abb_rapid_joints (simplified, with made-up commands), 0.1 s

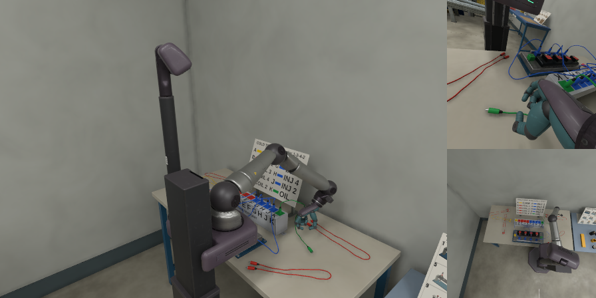R joints -10 79 -35 59 -142 -95 21, 509 -52 72, -23 -23 -95, -76 65 2, 13, tips 17 27 106, 17 67 108, 7 43 74, -10 40 66, -21 39 59. Torso joints 806. Base. Camera -484 -734 903, 57 76 -32, 79 -61 -4
MoveAbsJ [-10.3,78.8,-35.0,59.3,-141.9,-95.3,21.4], v10, fine, tool0;
g_MoveTo 12.6;
Set_thumb [17.1,27.4,106.3];
Set_index [17.4,66.7,107.6];
Set_middle [6.6,43.2,73.7];
Set_ring [-9.8,40.3,65.8];
Set_little [-21.4,39.2,59.4];
Set_torso [805.7];
Set_base [0.0,0.0,0.0];

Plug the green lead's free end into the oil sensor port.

MoveAbsJ [-11.1,83.5,-36.5,55.6,-143.9,-95.9,24.5], v200, fine, tool0;
g_MoveTo 12.2;
Set_thumb [17.2,27.7,106.8];
Set_index [17.5,66.7,108.1];
Set_middle [6.6,43.2,73.8];
Set_ring [-9.8,40.3,65.9];
Set_little [-21.2,39.4,60.0];
